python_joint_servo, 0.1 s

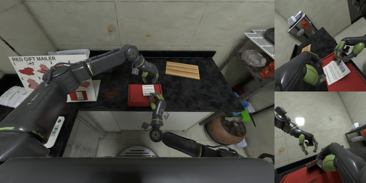R joints 9 29 -69 102 94 76 -25, 432 -86 888, 90 37 -22, 42 -66 62, 0, tips 15 45 123, 23 53 124, 6 55 124, -10 43 56, -22 42 51. L joints 73 13 -80 72 93 -58 -34, 510 -73 931, 0 -2 -100, -8 100 -2, 28, tips 15 -25 124, 24 -69 125, 6 -69 125, -10 -41 66, -21 -39 60. Torso joints 456. Base. Head 0 55. Camera 95 0 1414, 57 0 -82, 0 -100 0
right.servo_j([0.160, 0.501, -1.200, 1.784, 1.644, 1.323, -0.438])
right.gripper.move(0.000)
right.move_thumb(0.015, 0.045, 0.123)
right.move_index(0.023, 0.053, 0.124)
right.move_middle(0.006, 0.055, 0.124)
right.move_ring(-0.010, 0.043, 0.056)
right.move_little(-0.022, 0.042, 0.051)
left.servo_j([1.282, 0.231, -1.395, 1.263, 1.617, -1.010, -0.590])
left.gripper.move(0.028)
left.move_thumb(0.015, -0.025, 0.124)
left.move_index(0.024, -0.069, 0.125)
left.move_middle(0.006, -0.069, 0.125)
left.move_ring(-0.010, -0.041, 0.066)
left.move_little(-0.021, -0.039, 0.060)
torso.move(0.456)
base.move(0.000, 0.000, 0.000)
head.move(0.002, 0.960)

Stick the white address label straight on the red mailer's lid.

right.servo_j([0.152, 0.473, -1.192, 1.778, 1.646, 1.349, -0.466])
right.move_thumb(0.016, 0.054, 0.119)
right.move_index(0.022, 0.045, 0.120)
right.move_middle(0.006, 0.049, 0.122)
right.move_little(-0.021, 0.042, 0.051)
left.servo_j([1.271, 0.225, -1.427, 1.238, 1.631, -0.975, -0.617])
left.gripper.move(0.029)
left.move_thumb(0.015, -0.025, 0.125)
left.move_index(0.024, -0.069, 0.126)
left.move_middle(0.006, -0.069, 0.126)
left.move_little(-0.021, -0.039, 0.059)
torso.move(0.454)
